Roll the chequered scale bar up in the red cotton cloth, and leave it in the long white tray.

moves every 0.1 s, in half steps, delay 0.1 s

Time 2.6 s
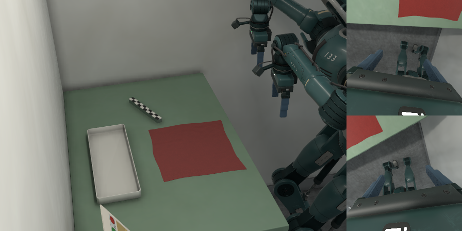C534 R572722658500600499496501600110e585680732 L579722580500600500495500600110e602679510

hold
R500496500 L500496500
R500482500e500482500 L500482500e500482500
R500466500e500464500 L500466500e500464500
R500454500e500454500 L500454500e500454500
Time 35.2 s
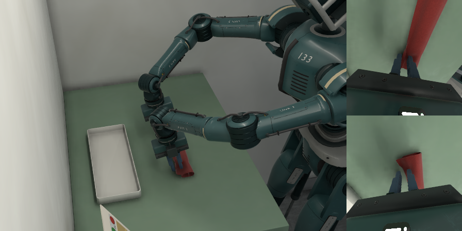C534 R483772618519598504596480521016e520691667 L495773564520598504596480521016e543701518

R493454483495500521500e506462521 L490454486495500520500e501462458
R521448469495500520530 L518440479496500518521e508452431
R547462448497500514500 L547448455497500514500e522456404
R560482428499500510534 L565466431499500508525e535466391
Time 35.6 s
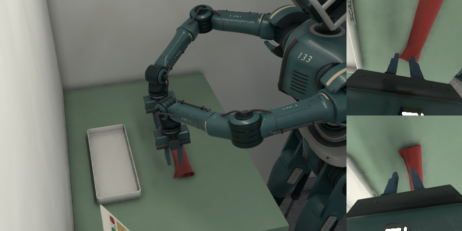C534 R484762613505600501598495521038e522685671 L495763561506600501598494521033e543694510

R564494418500500506500 L572478419499500504500e544476395
R560496423498500506500 L572480417499500504524e553478400
R539498452 L574480417499500504500e559476406
L570482424499500502500e562484417
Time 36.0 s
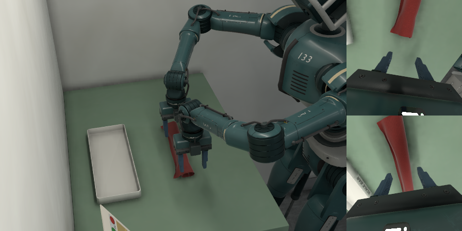C534 R497761597500600500598500521067e520682666 L511758544501600500598499521067e552687488

L544488451e543490447
hold
R500500500
hold
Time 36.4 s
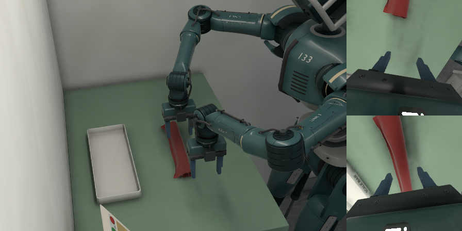C534 R498761597500600500598500521067e519682665 L518755536500600500598500521070e561685476

R500504500
R497524501
R495548503
R493560502
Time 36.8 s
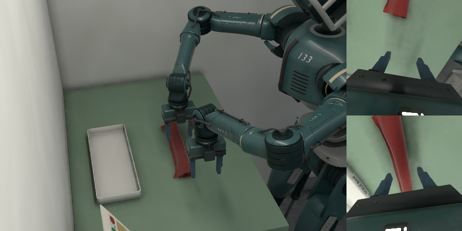C534 R497764597500600500598500521067e519683664 L518755536500600500598500521070e561685477

R493556502
R495534503
R499512502
hold
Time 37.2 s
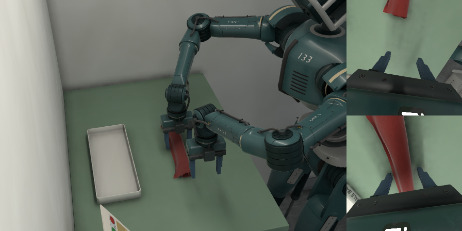C534 R496773597500600500598500521067e519689662 L518756536501600500598499521070e561685477

R500500500500500500460
R500500500500500500460
R500500500500500500460
R500500500500500500460
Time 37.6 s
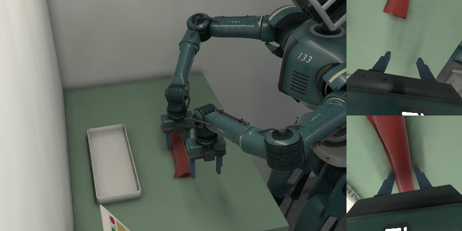C534 R496773597500600500598500521051e519689662 L518756536501600500598499521070e561685477

R500500500500500500460
R500500500500500500490
R500500500500500500490
R500500500500500500490
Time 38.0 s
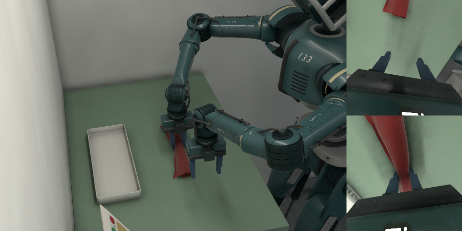C534 R496773597500600500598500521027e519689662 L518756536500600500598499521070e561685477

R500500500500500500490
R500502500500500500490
R500500500500500500490
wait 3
R494458498
R482420496499500504500
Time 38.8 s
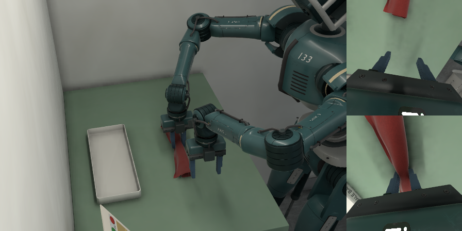C534 R496773597500600500598500521025e519689662 L518756536500600500598499521070e561685477

R453414488498500512500
R429436480498500518500
R405464470496498524500
R398490465494498525500
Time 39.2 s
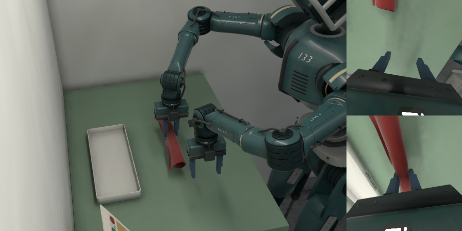C534 R487758595493600499597508521025e519682662 L518755536500600500598500521070e561685477

R393502462494498525500e488510447
R391502461495498526500e489508439
R393502460495498526500
R396504463495498526500
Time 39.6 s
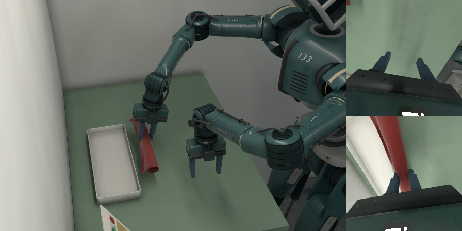C534 R465757587475597495594525522025e516683652 L518755536500600500598500521070e561685477

R413516469495500521500
R437532479497500516500
R462546487
R477552492
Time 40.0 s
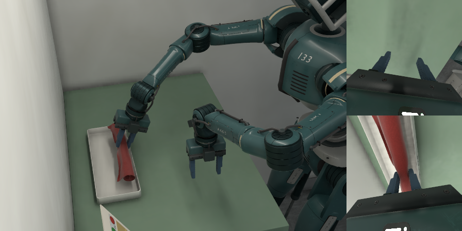C534 R447760580462592492590539521025e516690639 L518756536501600500598499521070e561685477

R479544493
R477530494499500502500
R484514497
R494506498
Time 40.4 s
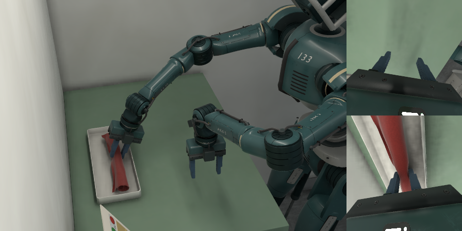C534 R442770579461592492589540521025e518697631 L518756536501600500598499521070e561685477

L502500501
hold
R500498500500500500506
R499496502
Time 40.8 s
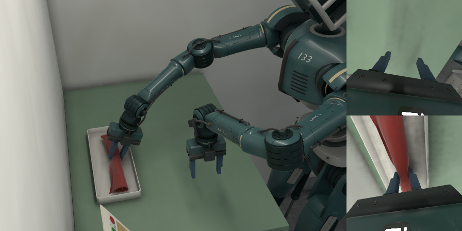C534 R441770579460591492589541521025e518698630 L518756536500600500598499521070e561685477

R499494502500500500518
R500494500
R502492501
R514468503
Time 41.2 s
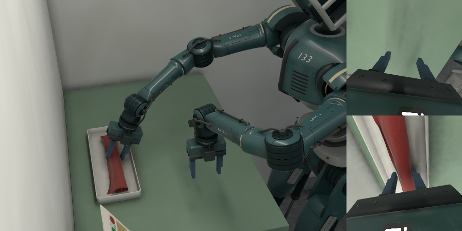C534 R441769579460591492589541521043e518698630 L518756536500600500598499521070e561685477

R525442508500500500503
R534430518501500498500
R541434529500500494511
R554442552503500486500
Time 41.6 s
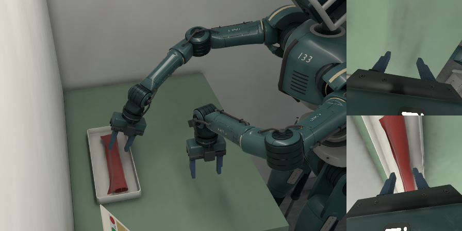C534 R446759581460591492589541521046e516689639 L518756536501600500598499521070e561685477

R567450576505500480513
R575452591504500476500
R577452596505500474514
R577452596505500474500
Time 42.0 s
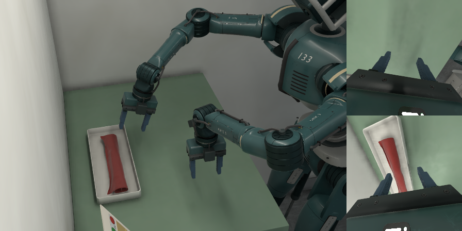C534 R459748595471595494593530522068e518680658 L518756536501600500598499521070e561685477

R572458588506500477500e533466579
R545474553503500484500e521480545
R518490521
R504500501501500496500
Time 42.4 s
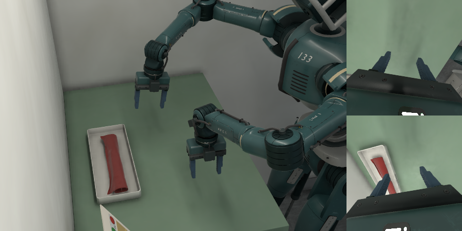C534 R472739612484599496596516523080e523674674 L518755536500600500598500521070e561685477

hold
R500500500
hold
hold
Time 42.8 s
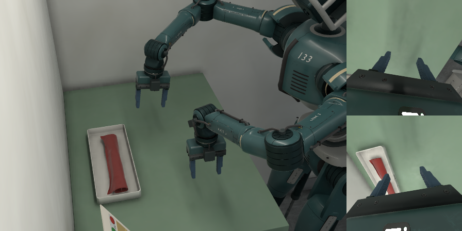C534 R473739612486599497596514523080e523674674 L518756536501600500598499521070e561685477

hold
hold
hold
hold
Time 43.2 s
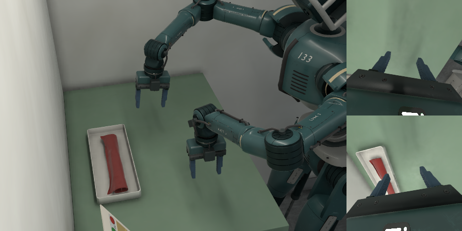C534 R473739612486599497596514523080e523674674 L518756536501600500598499521070e561685477

hold
hold
hold
hold
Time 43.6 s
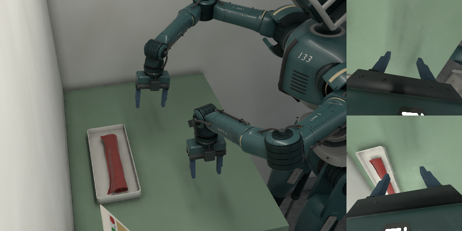C534 R472739612486599497596514523080e523674674 L518756536501600500598499521070e561685477

done
